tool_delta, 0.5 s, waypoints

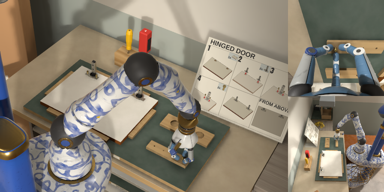R 199 1361 1145, 0 100 0, -47 0 88, 18, tips 0 -17 146, 15 8 147, -15 9 146. Base. Camera 1411, 3 68 73, 100 -4 0

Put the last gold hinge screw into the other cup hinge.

R500500501500500500492t500504500i496498500m503498500
